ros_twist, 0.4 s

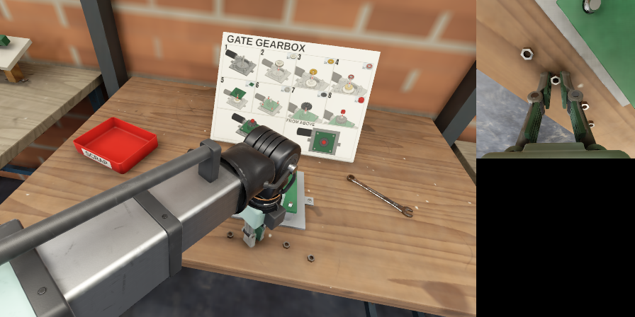R 657 -27 17, 0 0 -100, 99 -16 0, 12. Base. Camera 384 -172 512, 59 44 -68, 64 -76 6

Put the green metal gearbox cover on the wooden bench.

twist: {linear: {x: 0.000, y: 0.000, z: 0.012}, angular: {x: 0.00, y: 0.00, z: 0.00}}
gripper: {position: 0.023}
cmd_vel: {linear: {x: 0.000, y: 0.000}, angular: {z: 0.000}}
